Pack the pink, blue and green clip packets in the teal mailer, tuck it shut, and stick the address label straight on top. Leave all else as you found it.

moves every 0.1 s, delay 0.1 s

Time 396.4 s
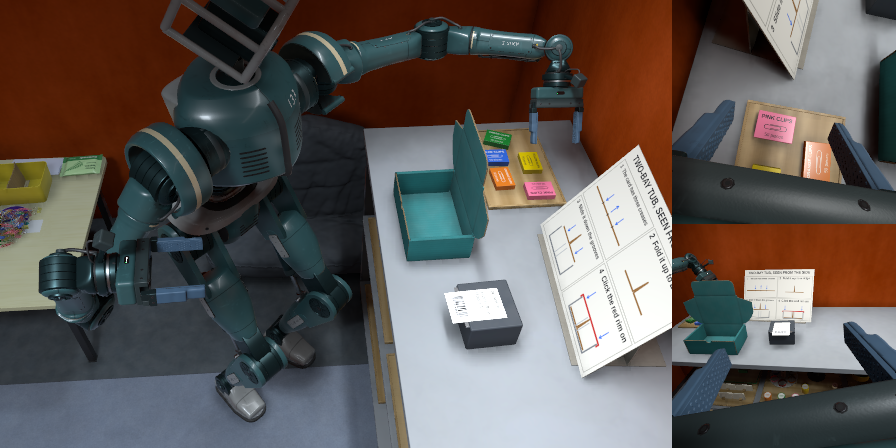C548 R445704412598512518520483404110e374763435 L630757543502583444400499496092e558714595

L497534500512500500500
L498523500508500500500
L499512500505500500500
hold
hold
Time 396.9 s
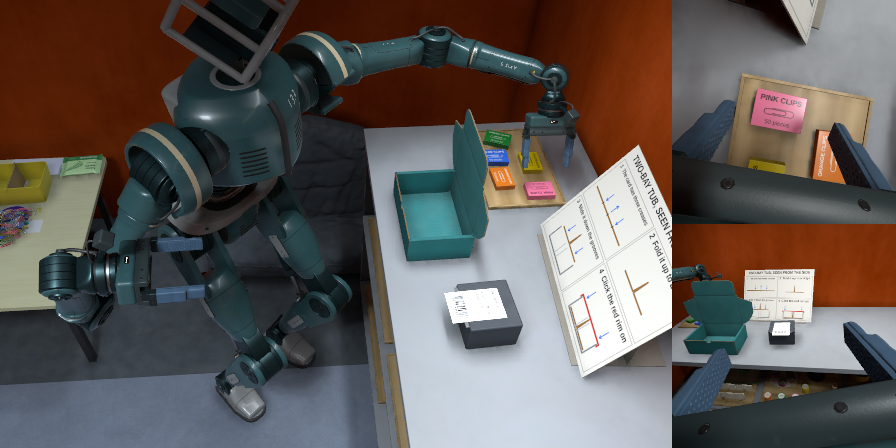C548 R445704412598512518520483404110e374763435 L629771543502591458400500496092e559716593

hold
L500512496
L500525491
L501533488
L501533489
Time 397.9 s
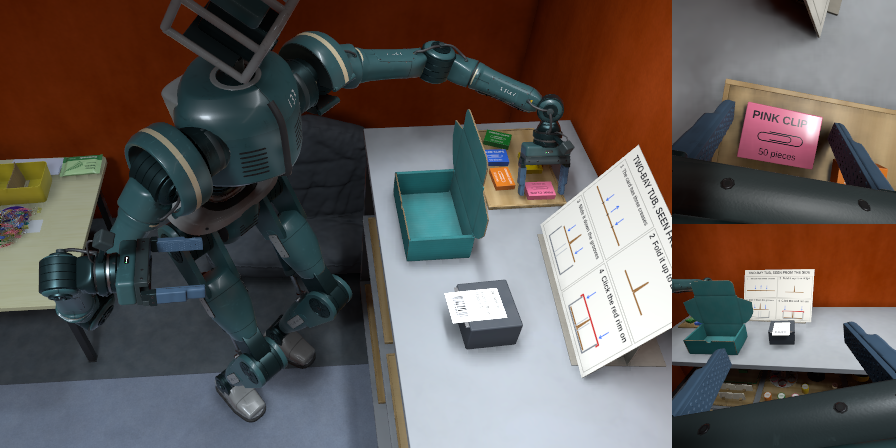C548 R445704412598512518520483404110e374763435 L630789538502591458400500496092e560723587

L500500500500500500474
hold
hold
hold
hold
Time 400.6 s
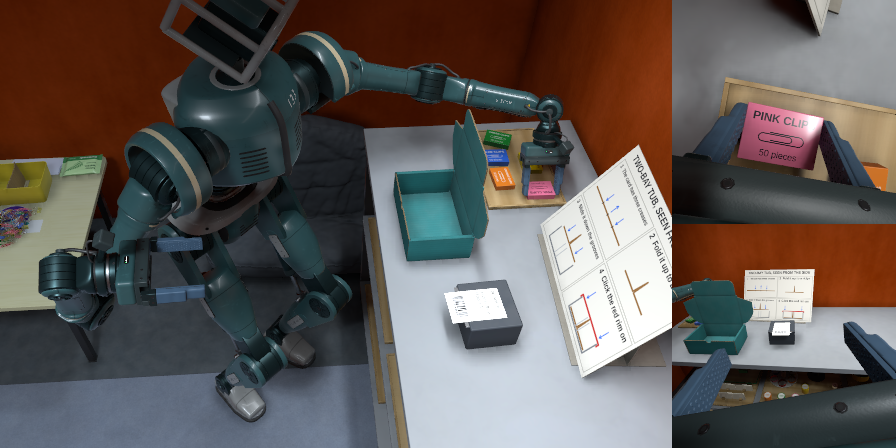C548 R445704412598512518520483404110e374763435 L630789538502591458400500496069e557737583

L500499500
L499487500499499500500
L499472499498499500500
L496459496496497500500
L491452490494495501500
L485452485495495502500
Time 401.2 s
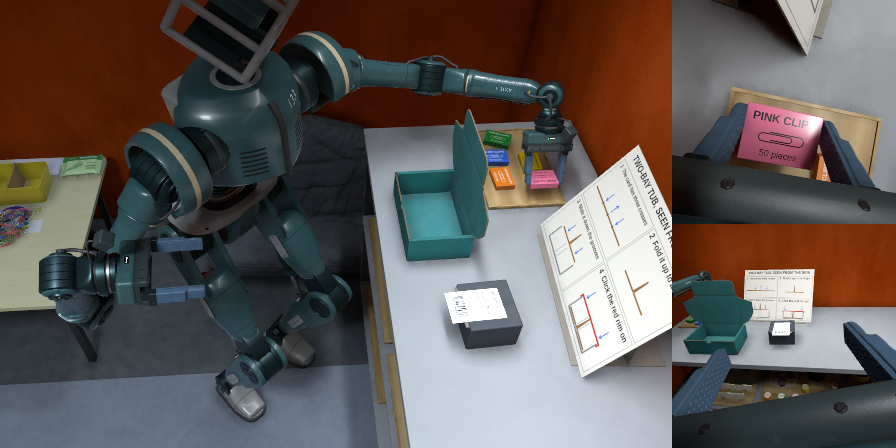C548 R445704412598512518520483404110e374763435 L628773535504588453400499491069e556732589

L481454481497496502500
L479456478498496502500
L477458478499496502500
L476460477499496502500e502495499
L475460477498497501500e503496497
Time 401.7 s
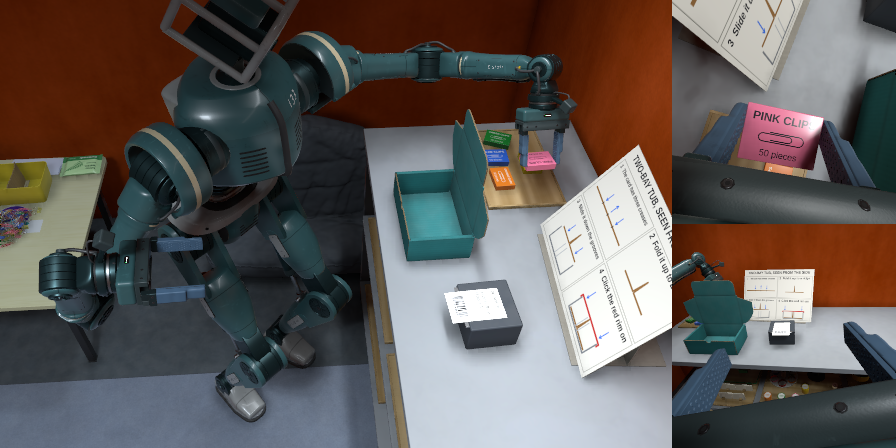C548 R445704412598512518520483404110e374763435 L616749524505587450402496483069e556727592

L475460477497497501500
L474459478496497501500
L473458478495498501500
L473458480494499500500
L473458481493499500500
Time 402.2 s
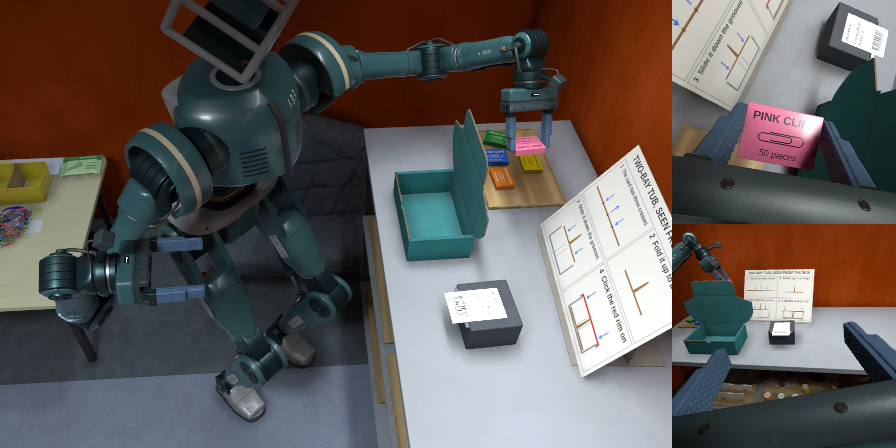C548 R445704412598512518520483404110e374763435 L601726511507582444402494479069e559724590

L472458482493499501500
L471457484492499501500
L469458487491500502500
L466460490490500503500
L463463494489500504500
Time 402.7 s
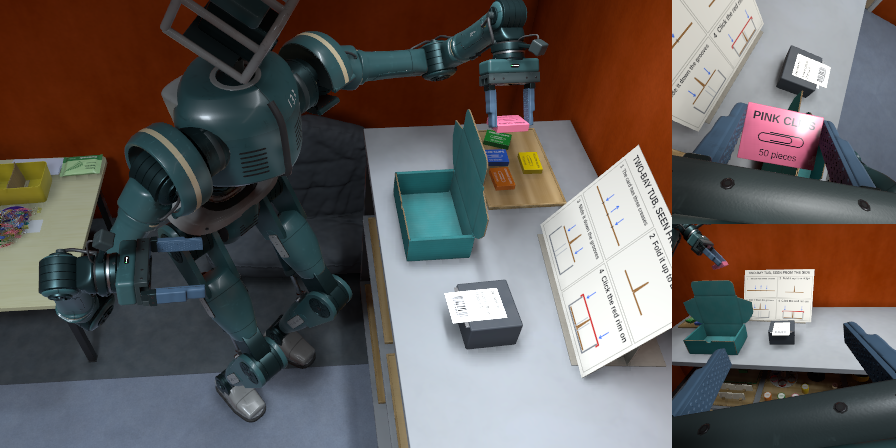C548 R445704412598512518520483404110e374763435 L584703503506573431403487479069e562720585

L458475502491500507500e497501507
L456491510494500509500e491506519
L464513515498499508500e484508530
L473531517503497506500e480514532
L481543516506496503500e479520526
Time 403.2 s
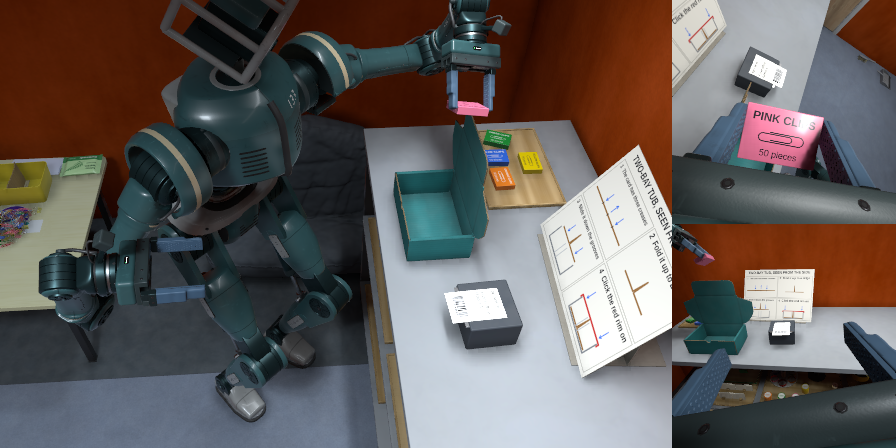C548 R445704412598512518520483404110e374763435 L564703508499567426406473477069e555723596

L488548515508494500500e480526518
L492551513509493499500
L494553512510493498500
L496554511511492497500
L498554510511492496500
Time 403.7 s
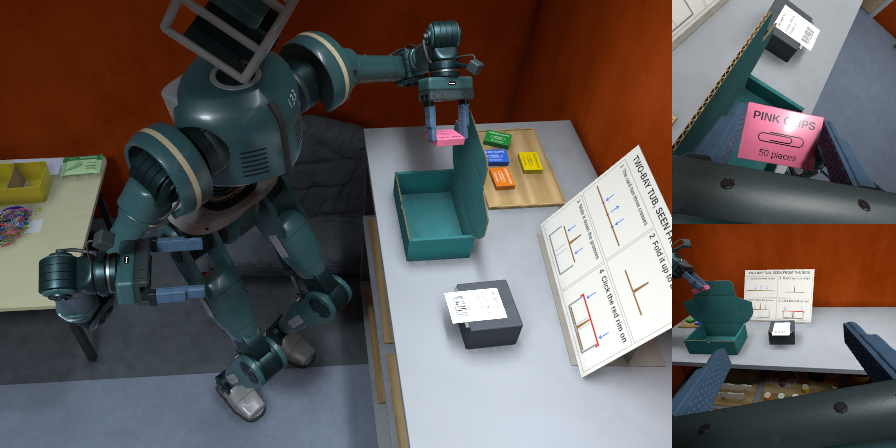C548 R445704412598512518520483404110e374763435 L559731515510578438410481462069e544740602

L499554508512492497500
L500554507512492497500
L500552506511493497500
L500549506511493498500
L501537504509494499500
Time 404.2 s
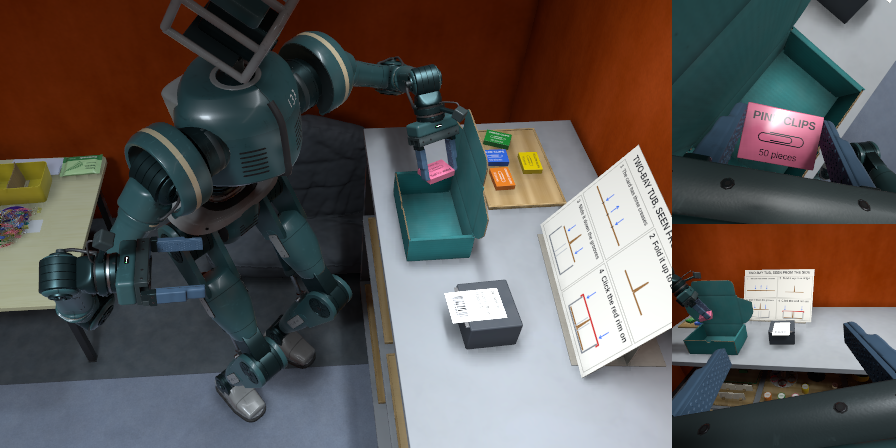C548 R445704412598512518520483404110e374763435 L558759519521588458415496447069e535748606

L501523502505496499500
L500514502503498499500
L500510501502499500500
L500507501502499500500
hold
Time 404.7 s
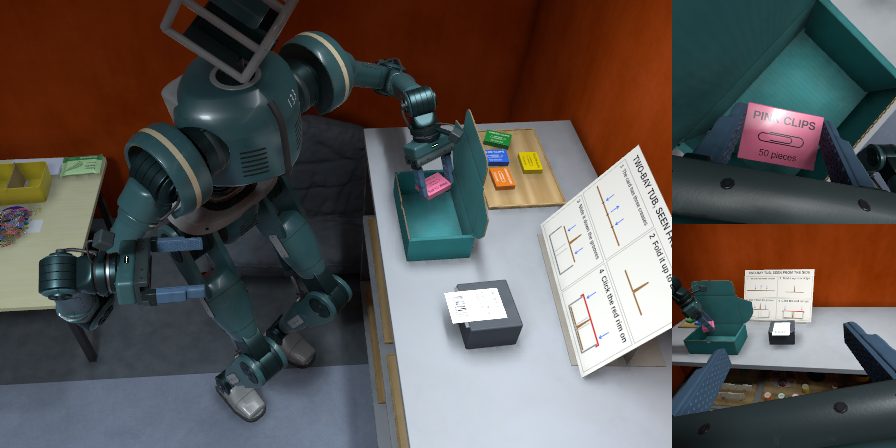C548 R445704412598512518520483404110e374763435 L559768520524590465417500444069e533748607

L500500500500500500500
hold
hold
L499512500
L498529501500501500500e482512504
L499538501
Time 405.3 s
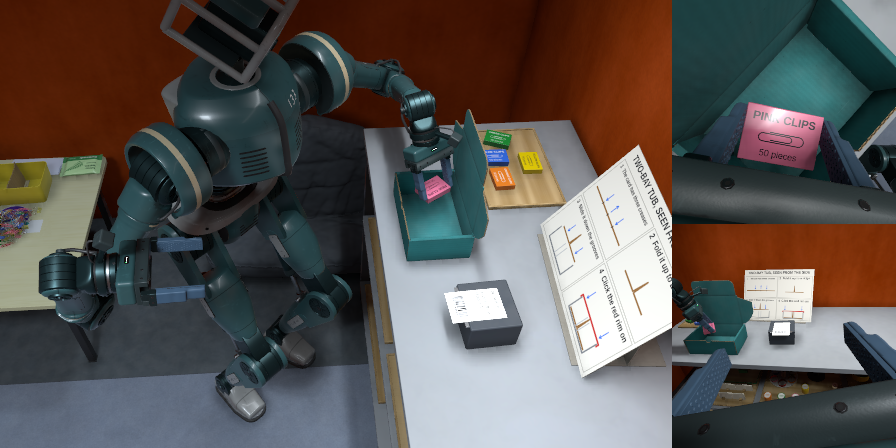C548 R445704412598512518520483404110e374763435 L558772520524591465417500444069e532749607

L500539501
L500532501
L500522500
L500512500
L500504500500500500511
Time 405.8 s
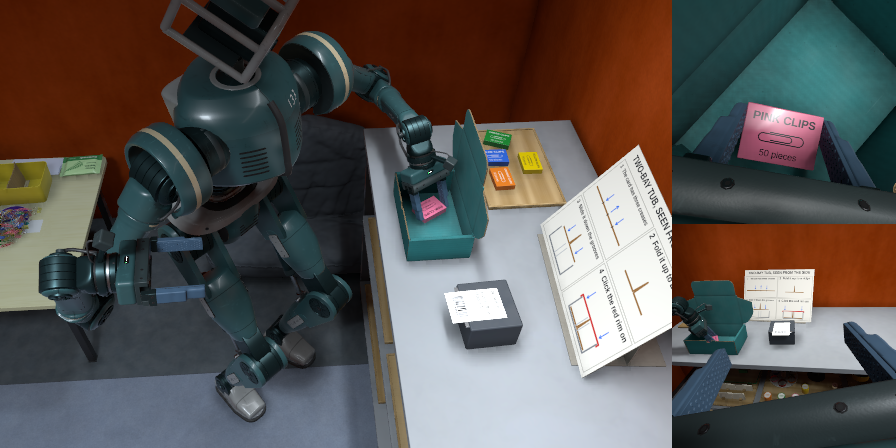C548 R445704412598512518520483404110e374763435 L558789520524590465417500444069e523755609

hold
hold
hold
hold
hold
L500486500
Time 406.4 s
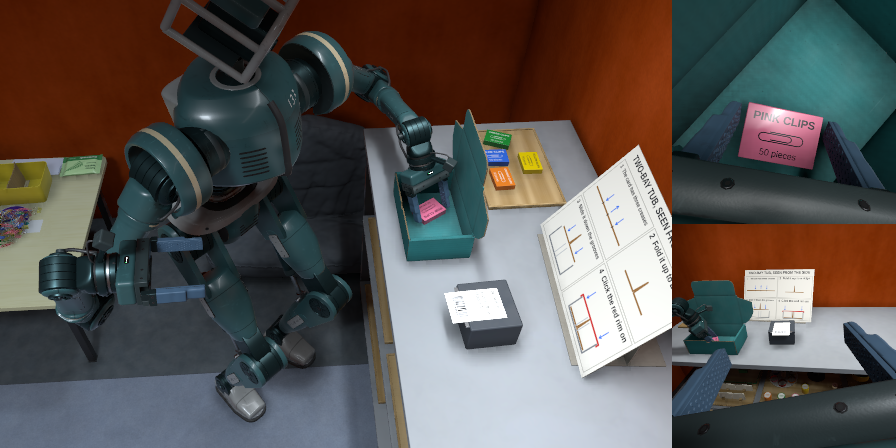C548 R445704412598512518520483404110e374763435 L558789520524590465417500444080e523755609

L499472500500501501500
L498468498498508502500
L496471498495514502500
L493472499494517503500
L490473502493517504500
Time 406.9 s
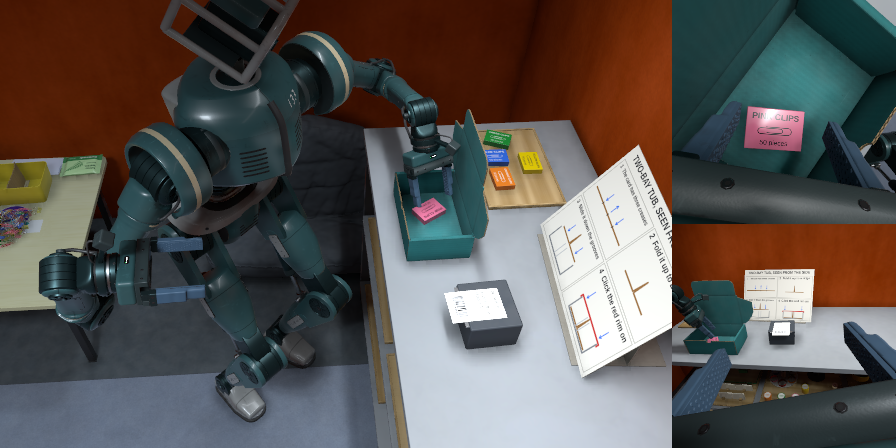C548 R445704412598512518520483404110e374763435 L556773520514589456409494460080e527749611

L487475507492517505500
L484478514492516507500
L480482524491514508500
L478486533490512508500
L481494543491509507500
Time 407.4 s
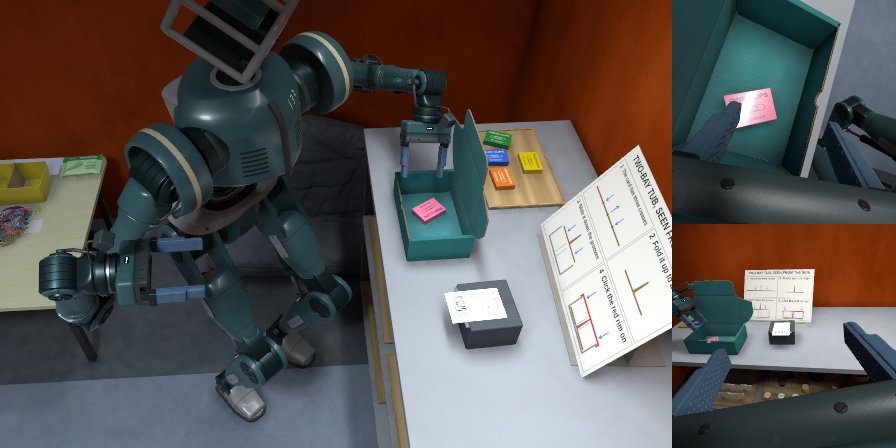C548 R445704412598512518520483404110e374763435 L547762530489580441403479488080e513753615

L487502549491505505500e446511506
L497508552492501502500e449502508
L509511551494498499512e461498506
L522512547495496497500e477490508
L532513542496496495500e493491507
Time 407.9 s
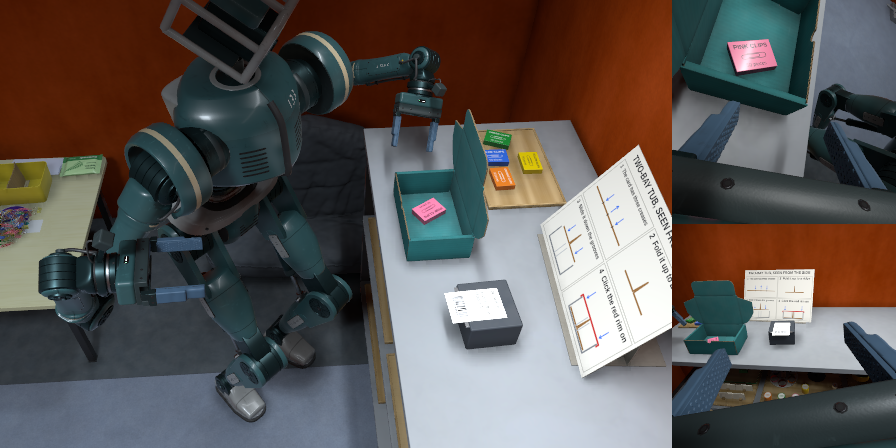C548 R445704412598512518520483404110e374763435 L547764554486571431403476494087e492756618

L540512536497498493500e510496503
L546509529497499492500
L551507522496500493500
L554505517496501493500
L556503511495501494500
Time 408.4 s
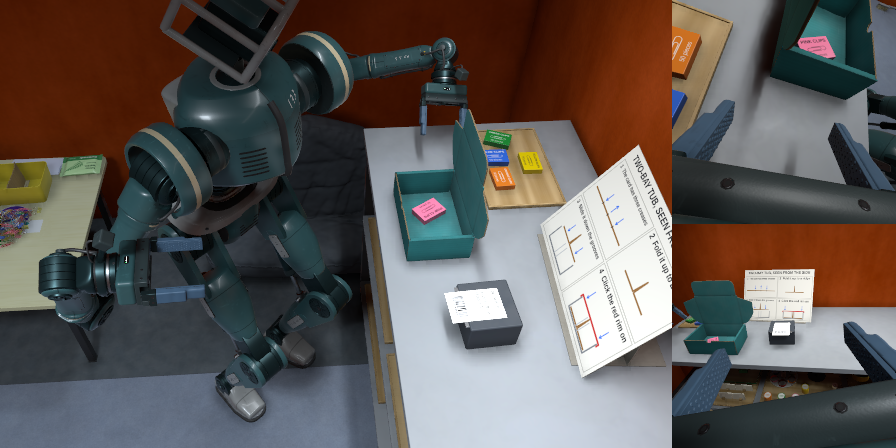C548 R445704412598512518520483404110e374763435 L574769572497566425401489494092e503752619

L556502507494502494500
L555502504495502494500
L553501503496502495500
L542501503497500496500
L528501503499499497500
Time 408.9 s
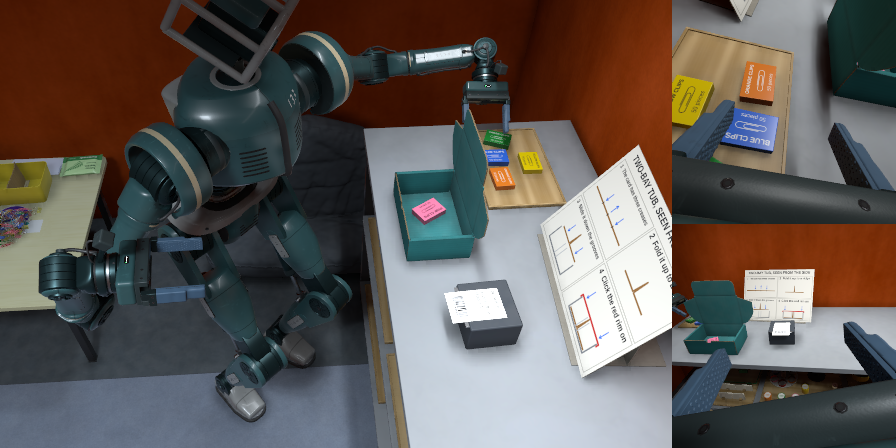C548 R445704412598512518520483404110e374763435 L602769575500558419400498498092e527744614

L514501501
L505500500501500499500
hold
L500501500
hold
hold
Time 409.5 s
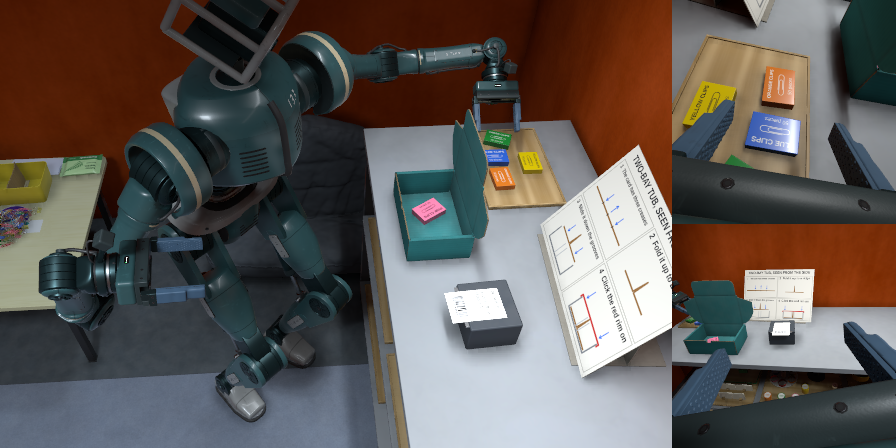C548 R445704412598512518520483404110e374763435 L605770575502559419400500498092e530743613

L501512494
L501524489
L501531487
L501532488
L501528491
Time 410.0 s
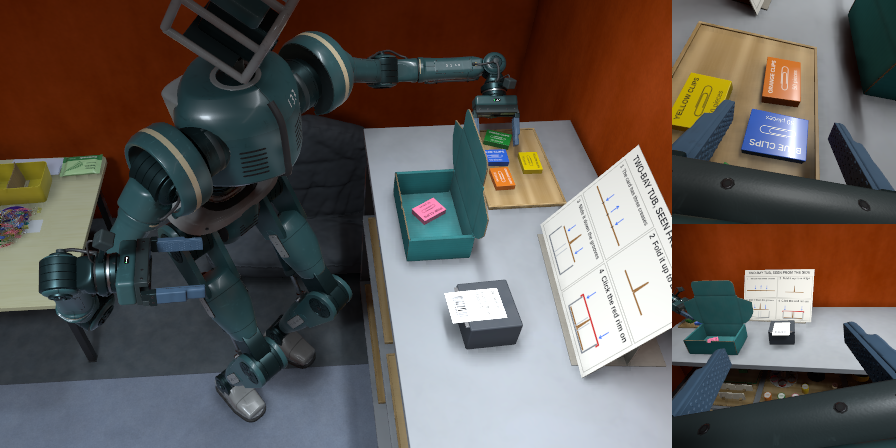C548 R445704412598512518520483404110e374763435 L606780571501559419400500498092e530746611

L500521494
L500512498
L500504500
hold
L500500500500500500474
L500500500
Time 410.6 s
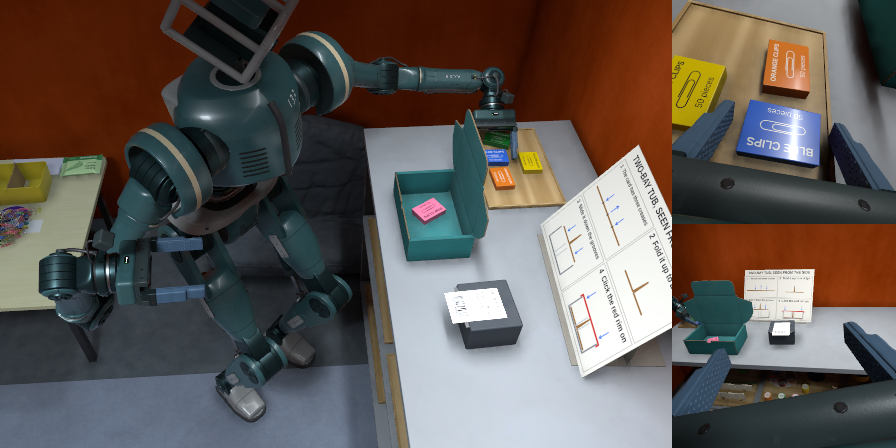C548 R445704412598512518520483404110e374763435 L606788569502559419400500498092e530749609

hold
hold
hold
hold
hold
hold
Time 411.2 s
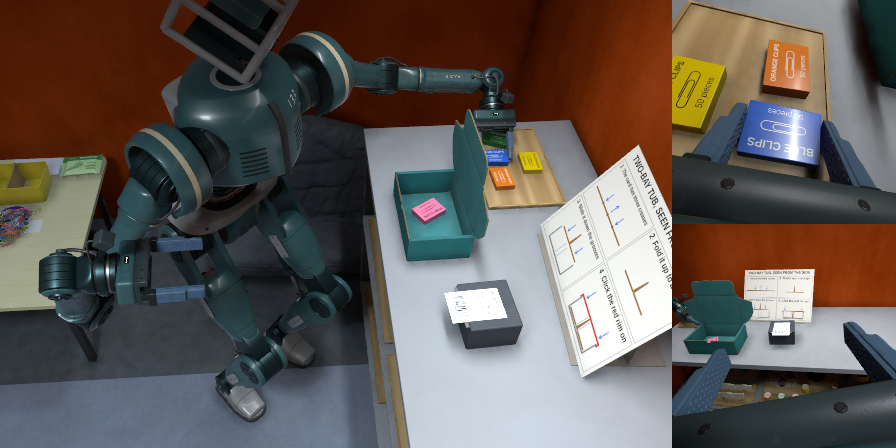C548 R445704412598512518520483404110e374763435 L606788569502559419400500498069e530749609

hold
L500500500500500500495
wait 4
L499486500
L494474501
L477473504501500501500e478501514
L460479506501500502500
L451484507
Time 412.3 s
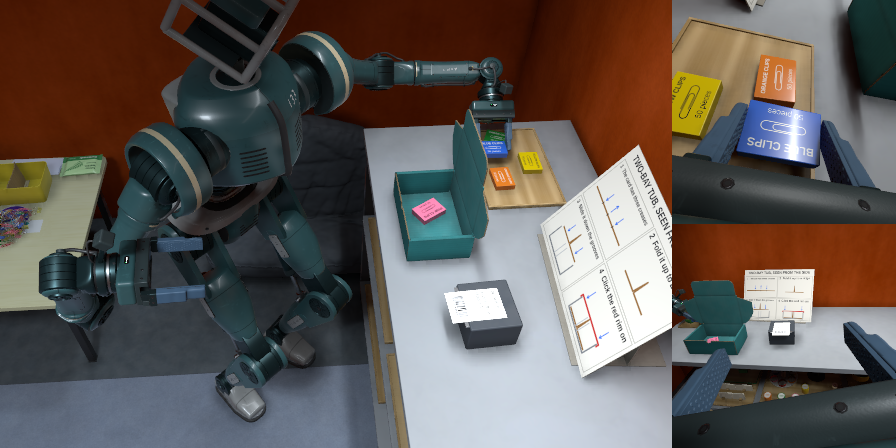C548 R445704412598512518520483404110e374763435 L602779569502559419400499498069e525748613

L448486504500501502500
L447487501
L448487498500501502500
L449487492
L450487486500501501500
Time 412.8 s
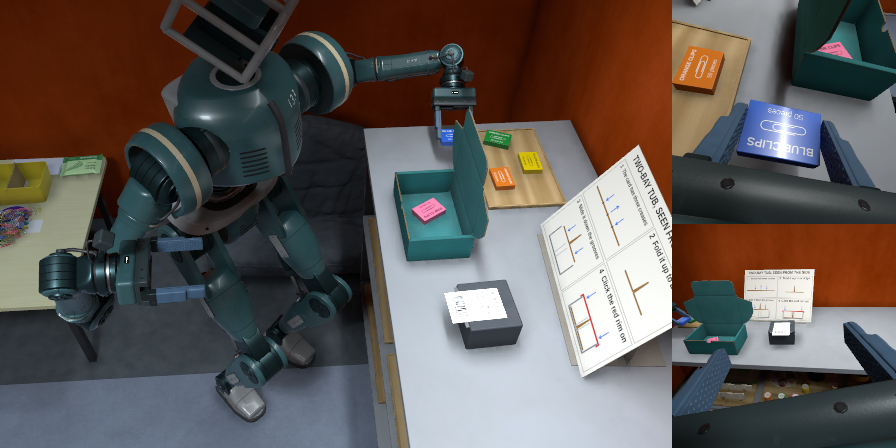C548 R445704412598512518520483404110e374763435 L571770570500560420400497498069e495754619

L455487477
L461487468499501501500
L471489459
L481492452
L491496449498500500500
